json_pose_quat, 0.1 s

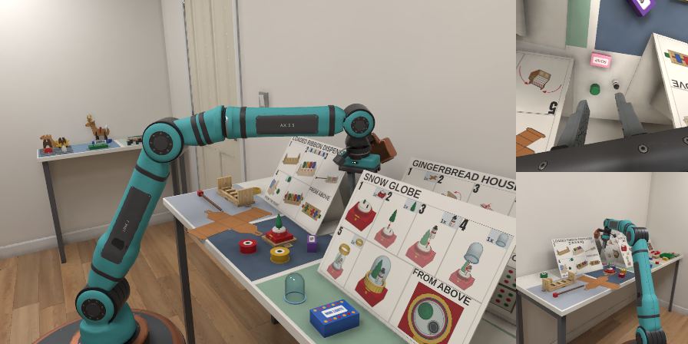R 537 -696 984, 15 -1 -99, 4 100 0, 37. Camera -527 -1125 1366, 77 59 -26, 60 -80 -4
{"arm": {"position": [0.537, -0.696, 0.984], "rotation": [0.074, 0.022, 0.997, -0.001], "gripper": 0.037}}

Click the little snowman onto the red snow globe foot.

{"arm": {"position": [0.537, -0.698, 0.938], "rotation": [0.052, -0.052, 0.997, 0.003]}}
